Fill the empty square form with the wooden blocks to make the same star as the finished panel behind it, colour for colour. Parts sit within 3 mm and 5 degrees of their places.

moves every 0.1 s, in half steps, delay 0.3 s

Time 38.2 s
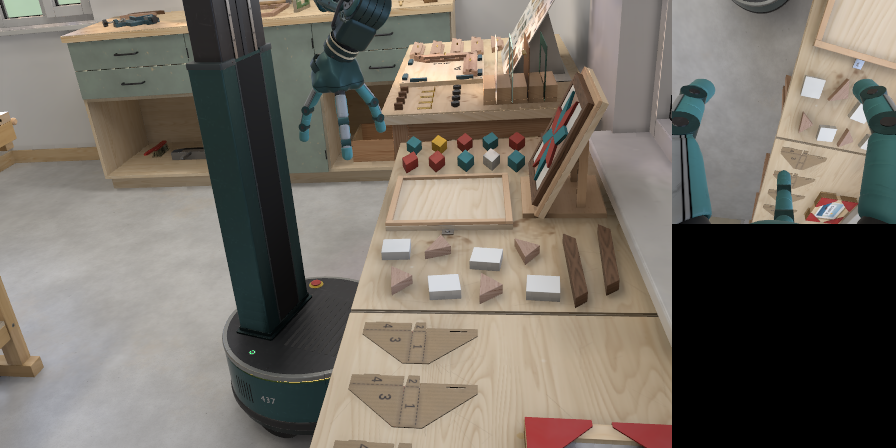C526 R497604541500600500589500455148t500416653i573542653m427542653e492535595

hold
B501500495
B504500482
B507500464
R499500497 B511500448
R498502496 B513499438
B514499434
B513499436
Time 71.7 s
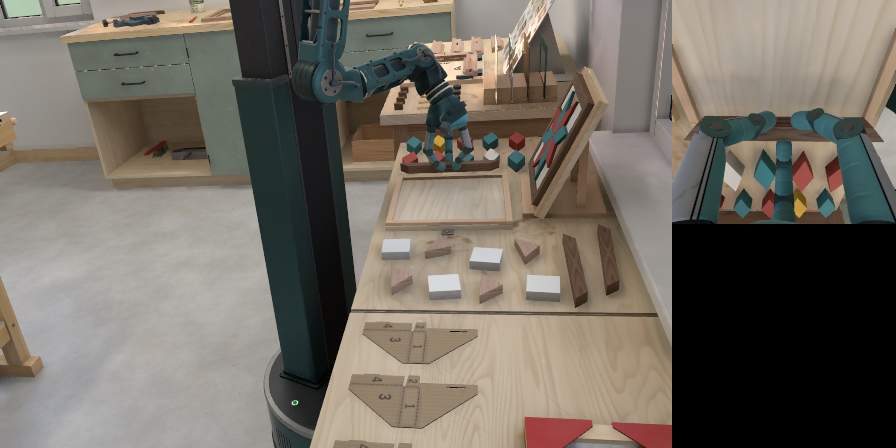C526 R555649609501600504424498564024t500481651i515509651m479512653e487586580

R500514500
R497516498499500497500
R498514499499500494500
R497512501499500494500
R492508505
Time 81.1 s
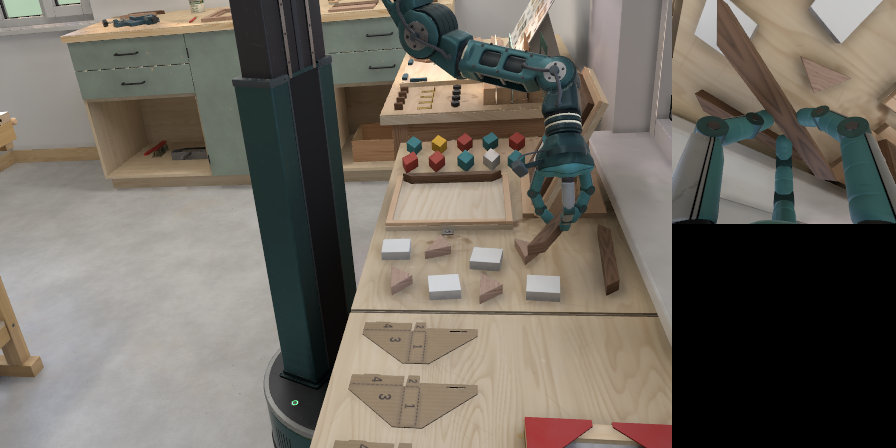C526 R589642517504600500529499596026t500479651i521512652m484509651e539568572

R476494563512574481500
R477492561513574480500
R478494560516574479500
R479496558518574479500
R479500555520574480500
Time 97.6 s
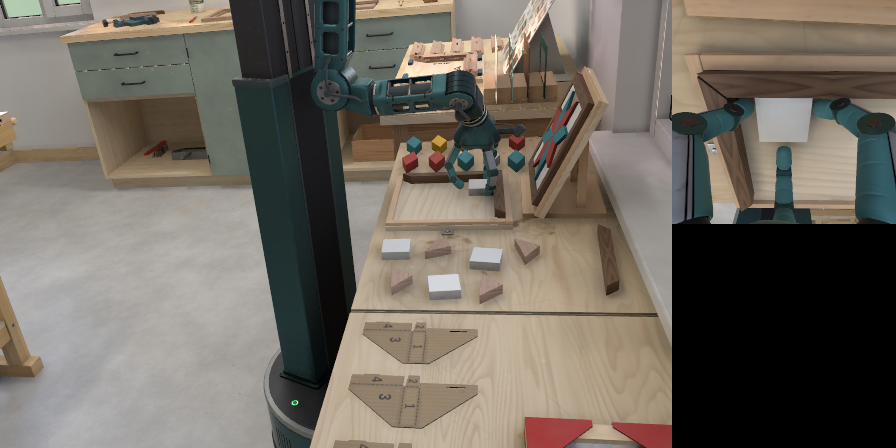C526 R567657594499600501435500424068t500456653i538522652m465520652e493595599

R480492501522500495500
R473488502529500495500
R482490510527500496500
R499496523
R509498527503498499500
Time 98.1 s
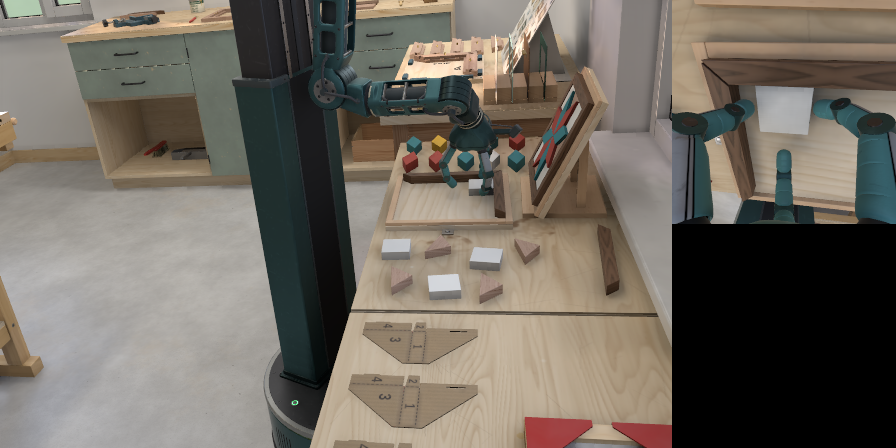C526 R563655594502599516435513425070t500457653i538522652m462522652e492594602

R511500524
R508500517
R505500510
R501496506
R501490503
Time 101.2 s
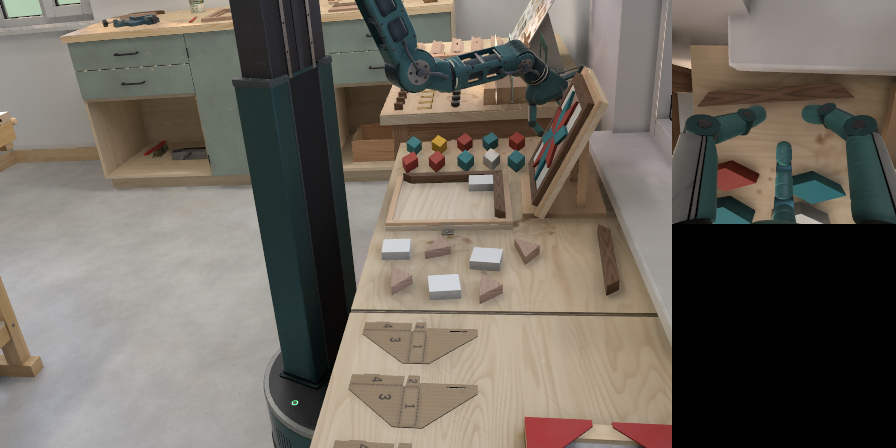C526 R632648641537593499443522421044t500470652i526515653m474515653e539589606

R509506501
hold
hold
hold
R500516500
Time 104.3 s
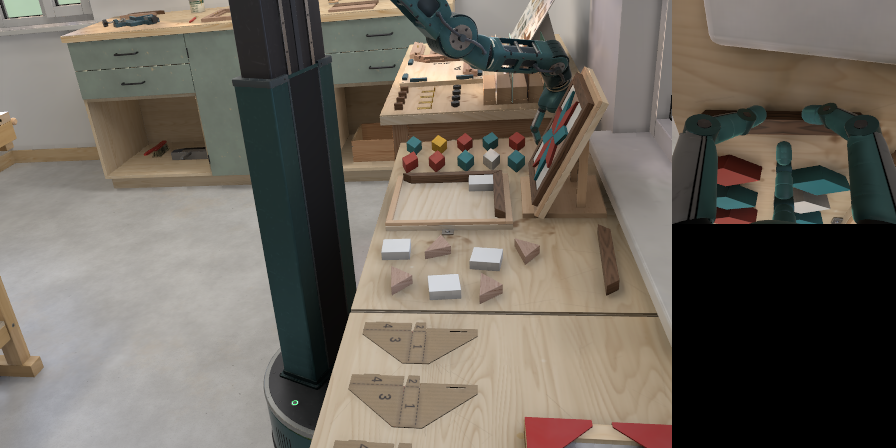C526 R627658644500600500443500418044t500470652i526515652m474515653e558577611

R503510502
R503508502498502499500
hold
hold
hold
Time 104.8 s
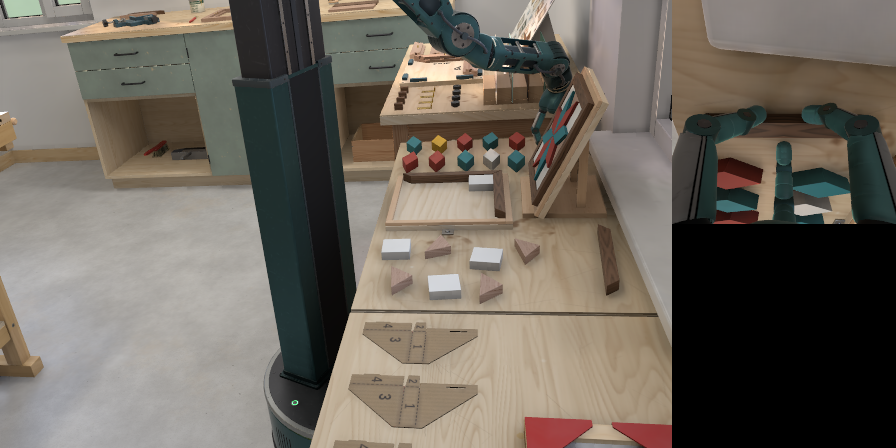C526 R628659645500600500442500419044t500470652i526515652m474515653e560575612

Rt500502500i498499500m503498500
Rt500504500i494496500m505497500
Rt500504500i492495500
Rt500504500i496498500m505497499
Rt500504500i496498500m504497500
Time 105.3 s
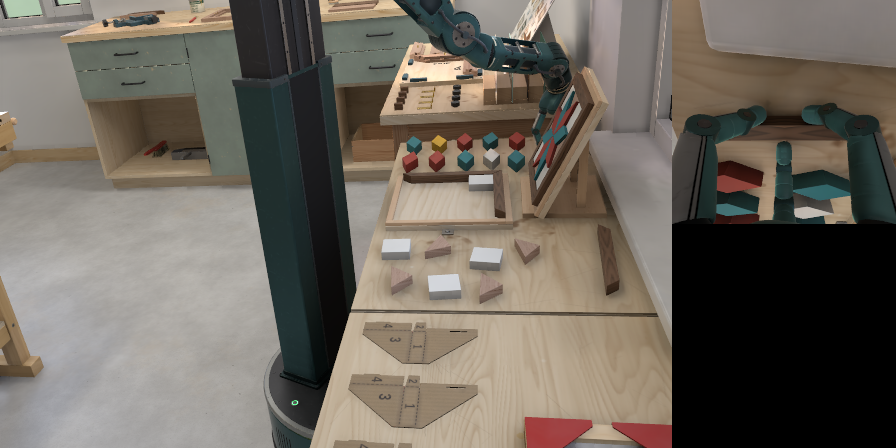C526 R628659645500600500441500419042t500471652i526515652m475515653e560575612

Rt500504500m501500500
Rt500501500i498499499m502499499
Rt500503498i494497497m507496497
R500498500t500506497i491495496m511494495
R500488500
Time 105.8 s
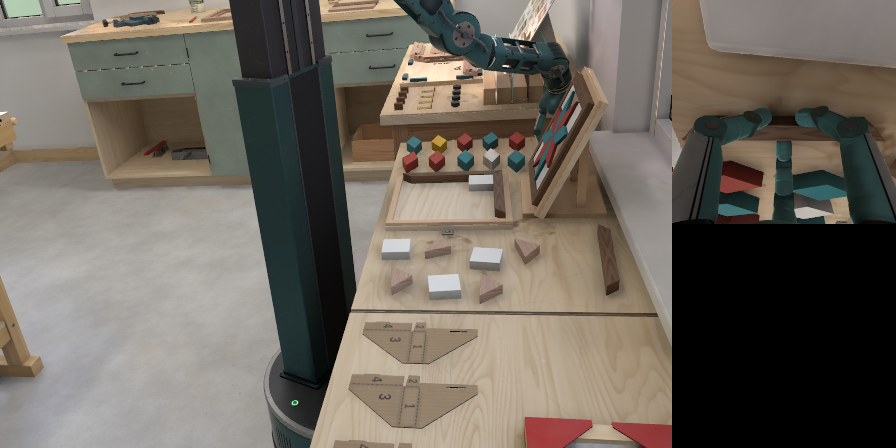C526 R628659645500600500441500419030t500477652i519511653m479512653e560575612

R500476500
R498466499t500503499
R498462499502500501500
R491468499506504502500
R479474499511510502500
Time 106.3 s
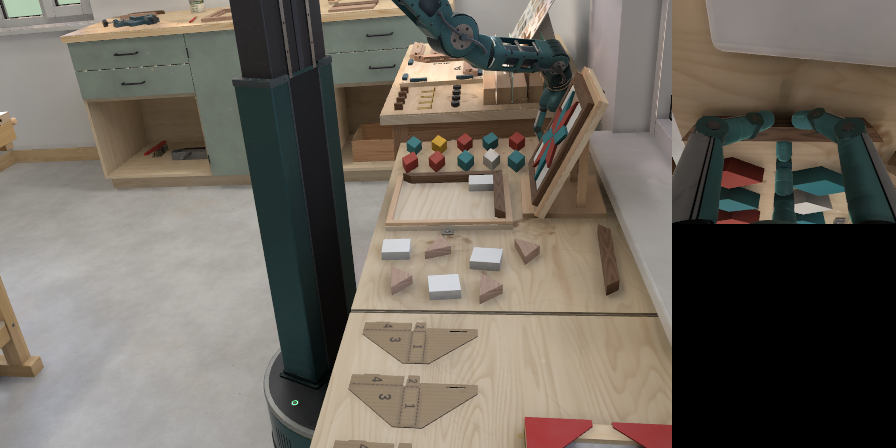C526 R628656645500600500441500419025t500479651i516509651m479512652e557578611

R457470496517518504500
R436460492523522505500
R414460483519520500500
R401466470510516495500
R403480447493502488500
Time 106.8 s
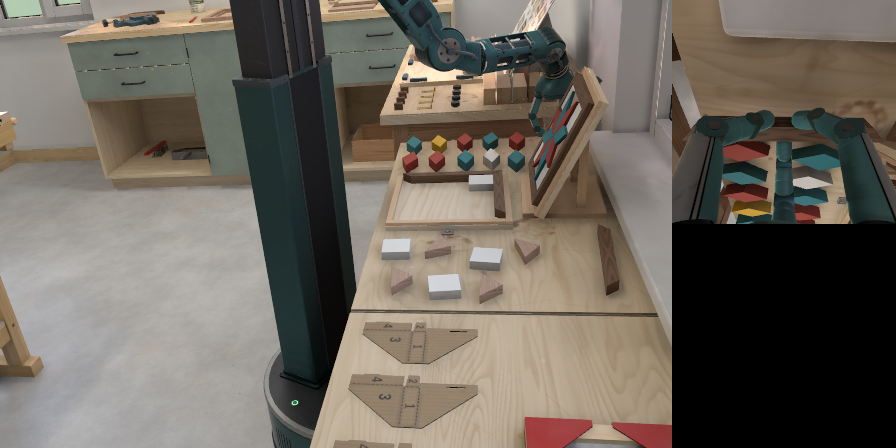C526 R621647644499599510434507425025t500479651i516509651m479512652e544586606

R414496426476488485500
R431506408468478491500
R444512398463474498500
R453510392466474504500
R455506388471476512500
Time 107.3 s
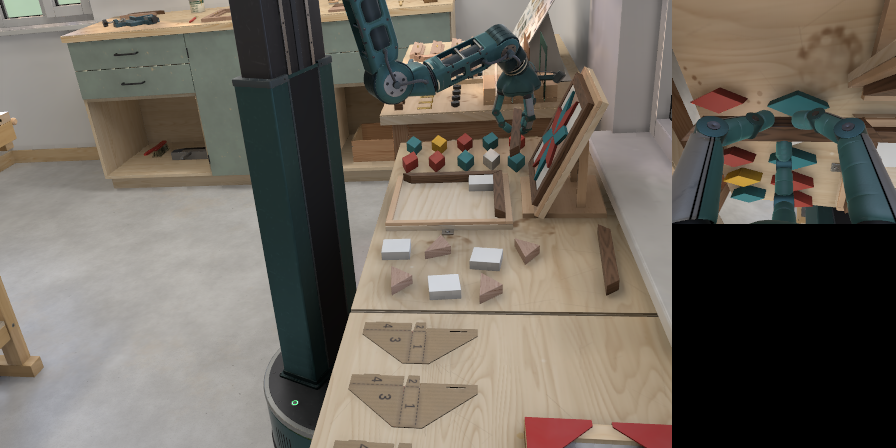C526 R597641631508599506433510427025t500479651i516509651m479512652e516595597

R455502388478482516500
R454502390485486519500
R450504389492492521500
R443508392495498518500
R432512402503506514500
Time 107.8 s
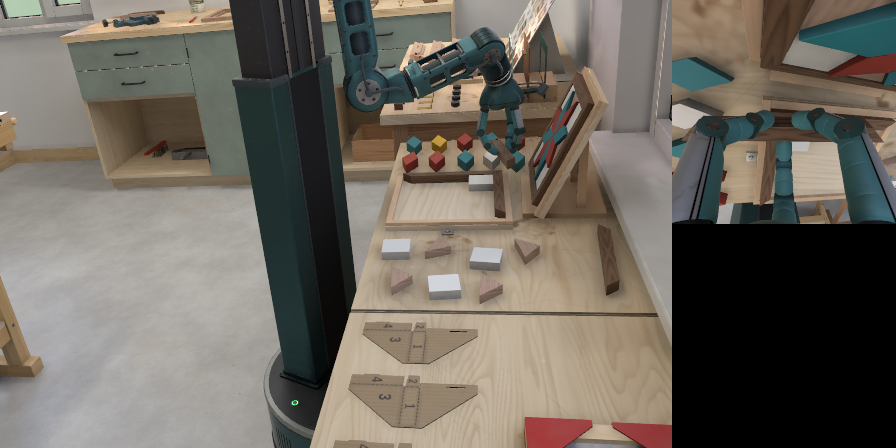C526 R583642601501599483449486415025t500479651i516509651m479512652e509596595

R421516412511514509500
R421520435516520501500
R424520463519522493500
R442518487516520489500
R461514498512516489500
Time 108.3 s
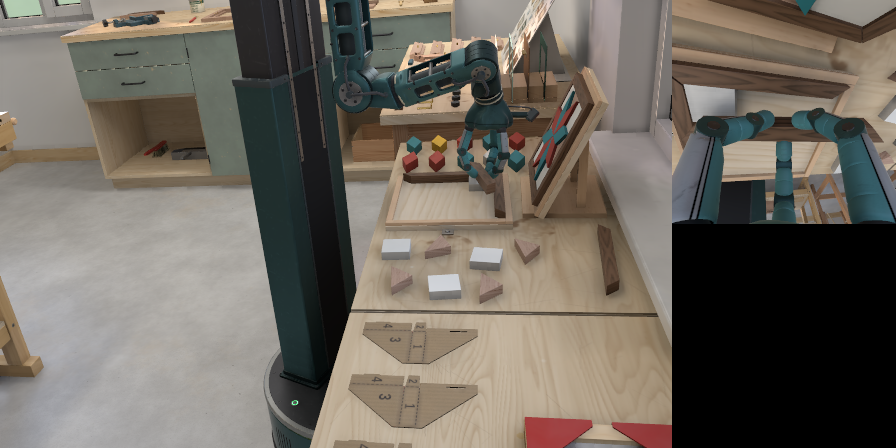C526 R565645575489599488447484417025t500479651i516509651m479512652e502596597

R480508501506510494500
hold
hold
hold
hold
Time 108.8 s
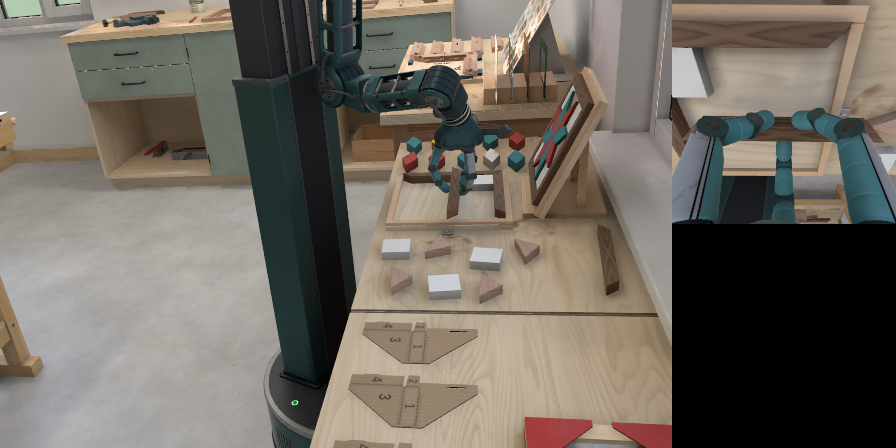C526 R553648573496600501435498424025t500479651i516509651m479512652e497595605

B492500500
B478500500
B462500500
B452500500
B449500500
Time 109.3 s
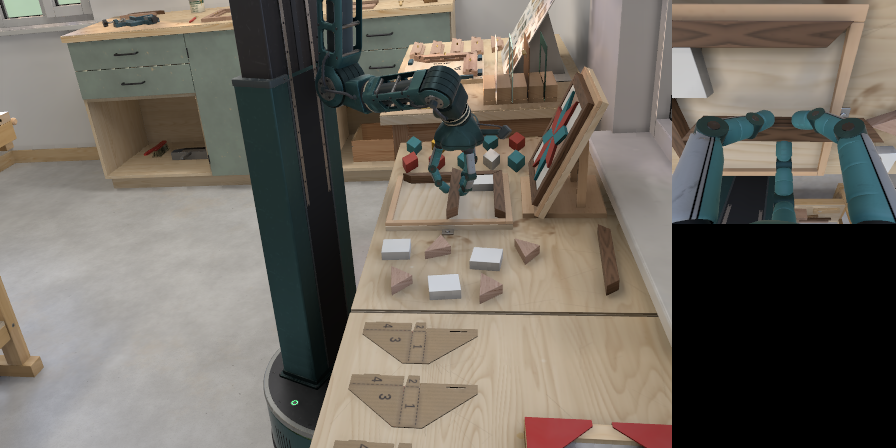C526 R552649573495600501435498424025t500479651i516509651m479512652e493595607

B453500500
B462500500
B477500500
hold
hold
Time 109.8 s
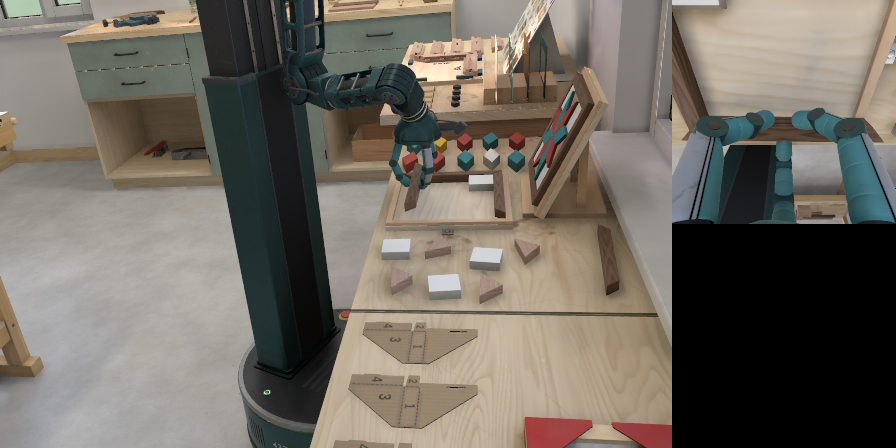C526 R530648588496600500435498424025t500479651i516509651m479512652e472595620

hold
hold
hold
R492502505498496499500
R492508505496492500500
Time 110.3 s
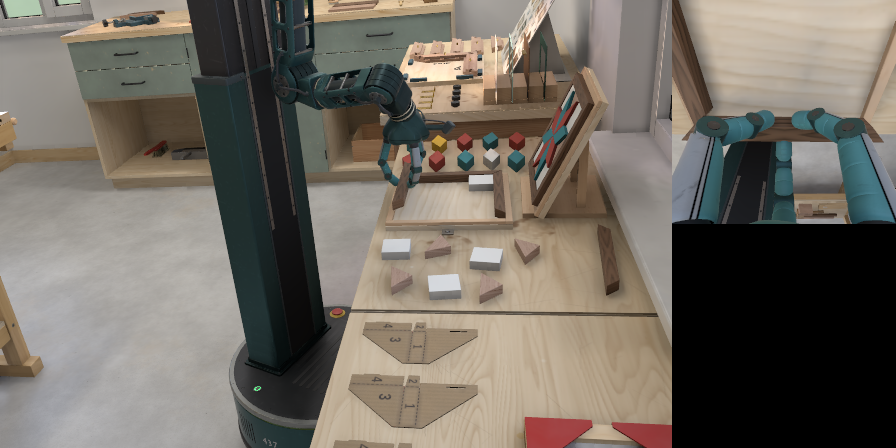C526 R528649589496600501435498424025t500479651i516509651m479512652e471595621

R498512503
R499512502
R500514500497500501500
R499516502
R501514503496500500500
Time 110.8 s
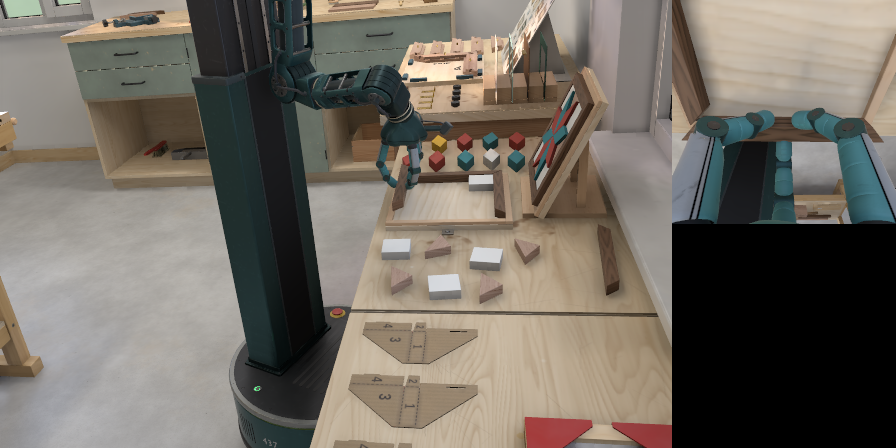C526 R527650590496600498438496422025t500479651i516509651m479512652e470594622

R501512503494500501500
R499508509
R499504513500498500500
R499506509504498498500
R499508502507498497500
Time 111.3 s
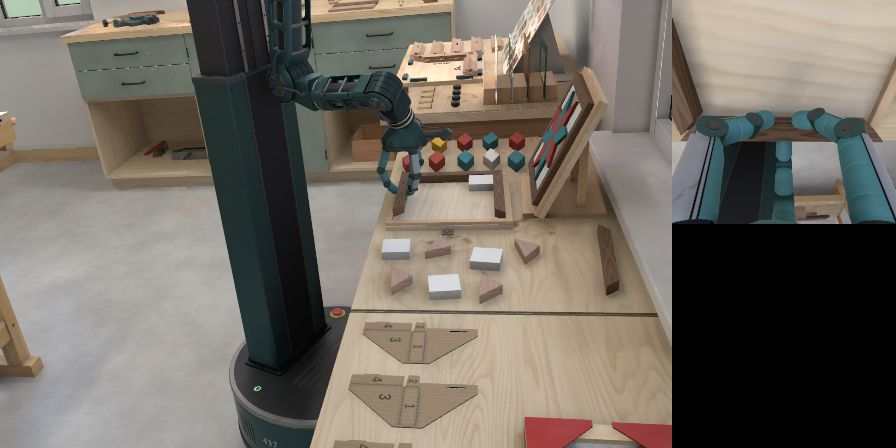C526 R527654591495600495438493422025t500480651i516509651m479512652e468594623

R496508500506500499500
R494506498504502500500
R494506498502502501500
hold
hold
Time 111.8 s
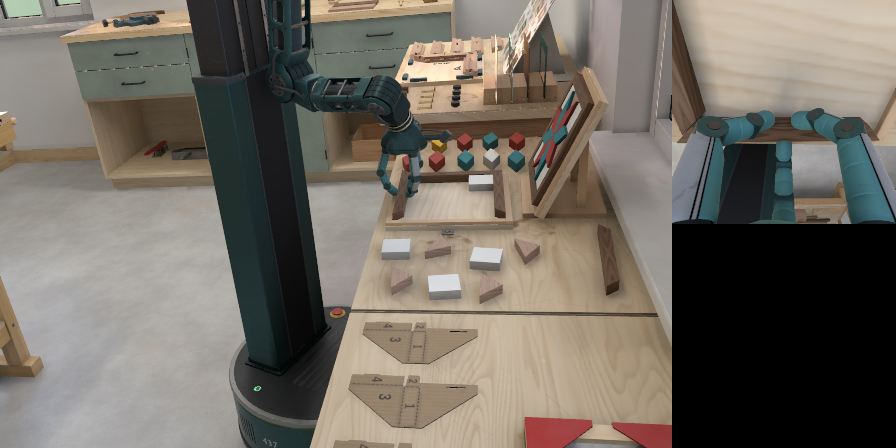C526 R527655592497600498438497422024t500480651i515509651m479512652e469594623

R498504496
R498504492
R498504492
hold
R497502501t500501500i498499499m507496497
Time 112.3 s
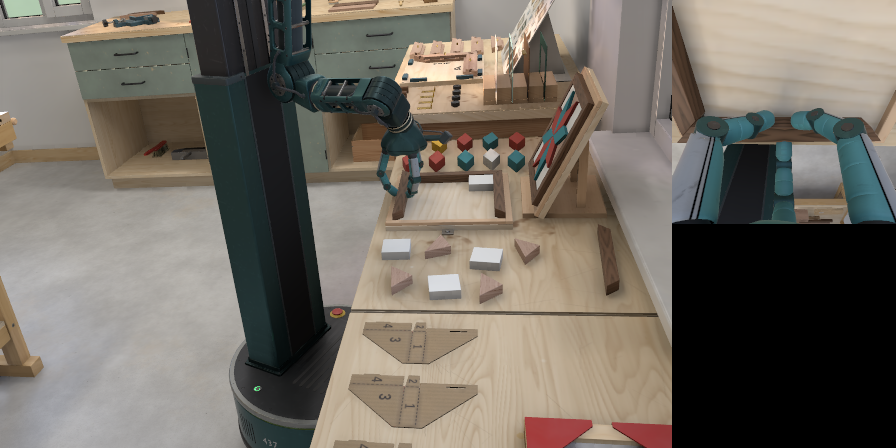C526 R527656591497600499438497422024t500480651i515509650m479512652e469594623

R494500506
Ri497498498m508495496
Rt500502499i495497498m509495496
Rt500503499m510494496
hold
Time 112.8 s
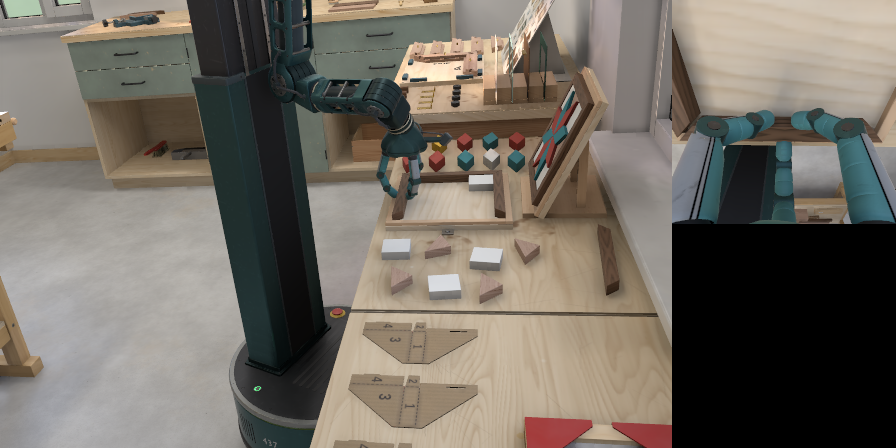C526 R526656591497600498437497422025t500479651i516509650m479512652e469594623

hold
Rt500500499i498499499m507496497
Rt500496501i504502501m501499499
Rt500493502i508505502m497501500
R495502504t500493502i508505502m497502500
Rt500495501i507504502m497502500
R497498501
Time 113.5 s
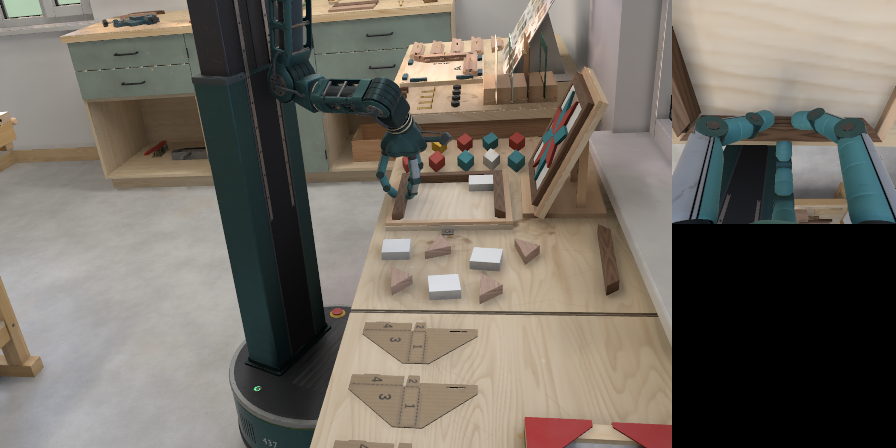C526 R526656591497600499437497422028t500477651i517510651m479512652e469594623

R498490499i501501500
R500478500
R500470500i499499499
R500470500t500501500
R500480500i499500500
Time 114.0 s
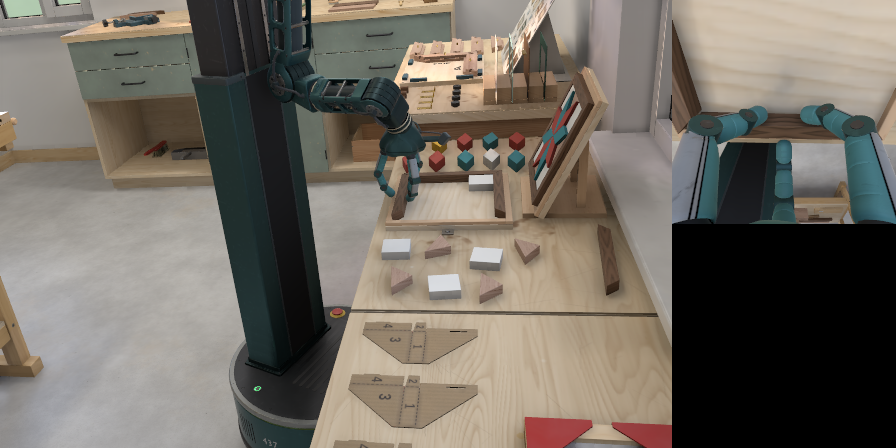C526 R526655591496600499438497422040t500471653i525514653m476514652e469594623

Rt500501500
hold
hold
B505500500
B516500500
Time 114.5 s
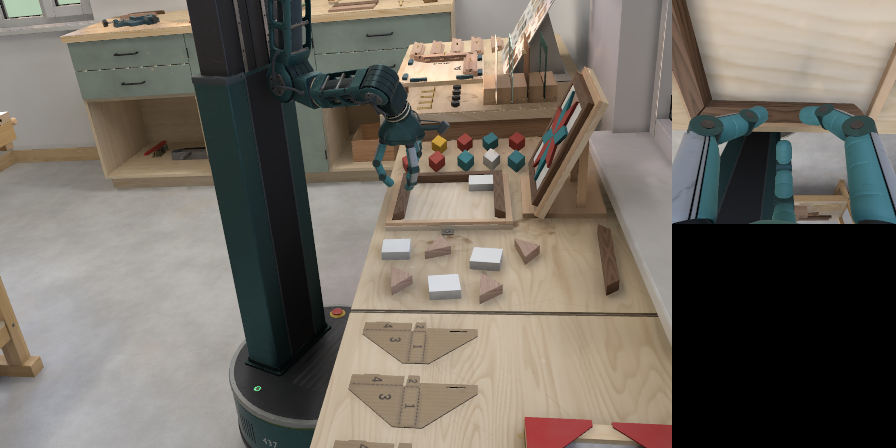C526 R526649591496600499438497422039t500472653i524514652m476514652e469594623

Rm501500500 B532500500
B545500500
B550500500
B548500500
B540500500
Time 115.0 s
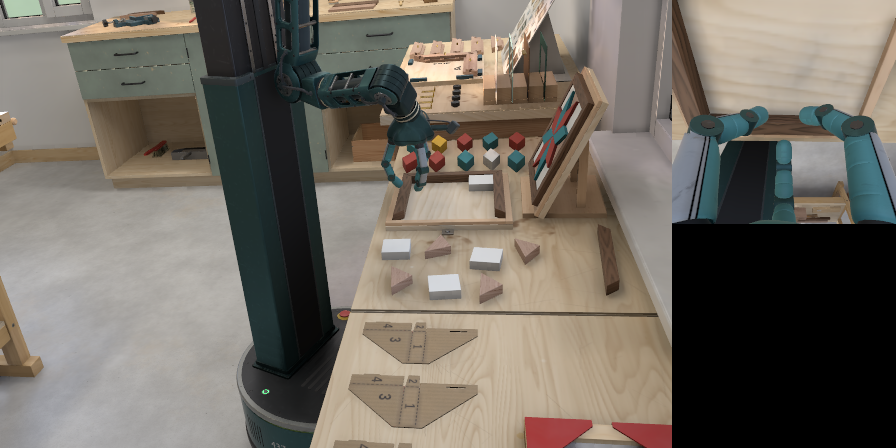C526 R535649585497600498438497422039t500472653i524514652m476514652e479594617

B525500500
hold
hold
hold
hold
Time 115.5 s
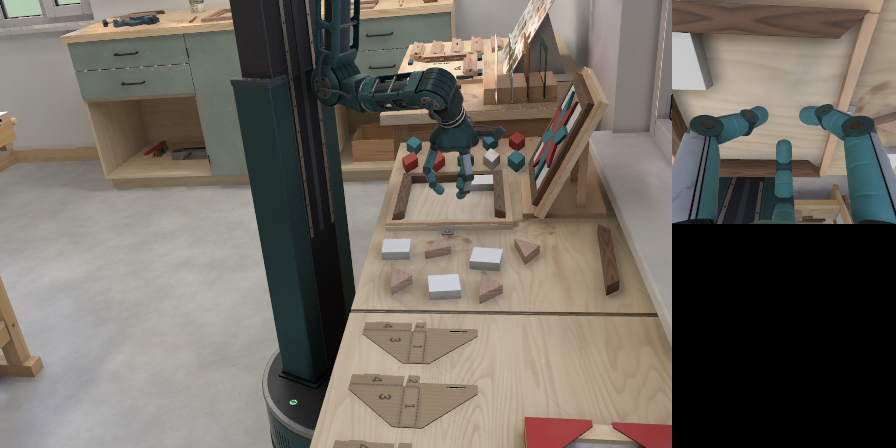C526 R551650574496600499438497422038t500472653i524514652m476514652e494594607

hold
R513502491499502502500t500499500i501501500m499501500
R522500484499506502500t500495500i505503500m495503500
R537500469500512500500
R547502452503518499500t500496500
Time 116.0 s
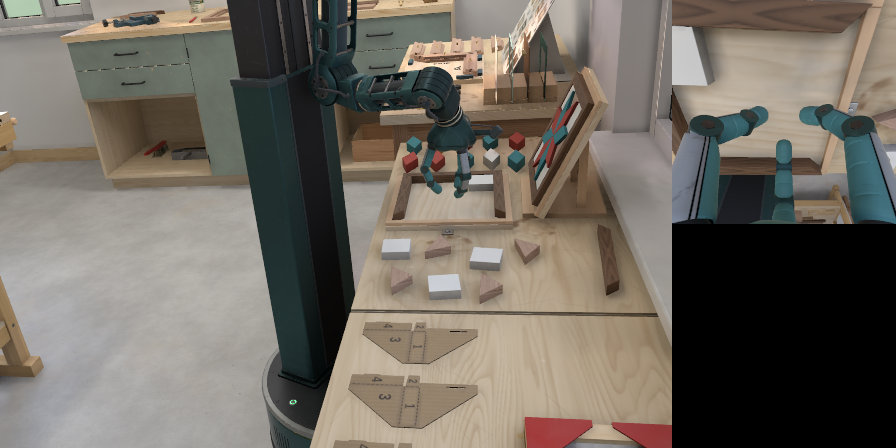C526 R551650575496600499437496422039t500472653i524514652m476514652e494594607

R554502430505522496500
R556502412505524492500
R553498403509526489500
R551494402511528486500
R557494408510530488500
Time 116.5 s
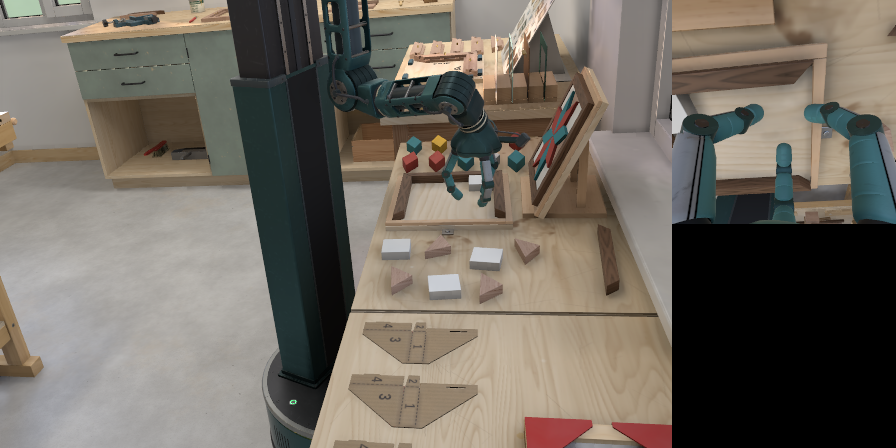C526 R564650559499600502425500434049t500467653i529517652m471517652e506596595

R566496419510530492500
R583496437508532495500
R598498458503532499500
R607502478501530503500
R604504493498526503500
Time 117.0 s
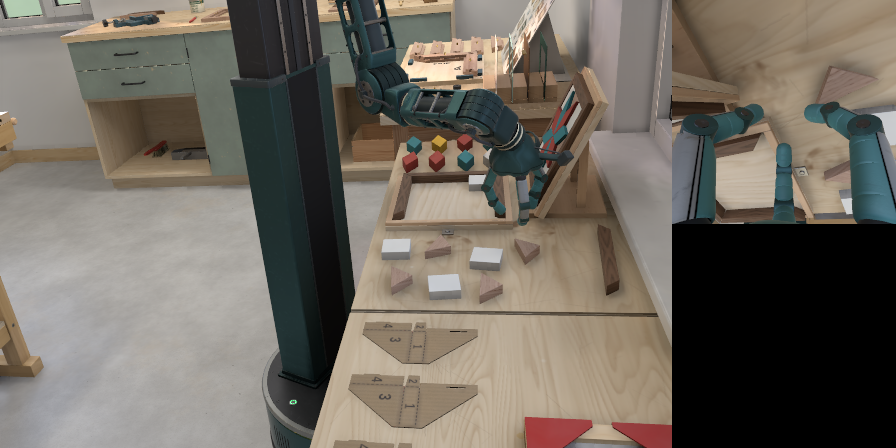C526 R582649536509599511410513459050t500467653i529517652m471517652e521592575

R593506500497520501500
R574512503497516498500
R551514502498510496500
R531514501498506496500
R514510500
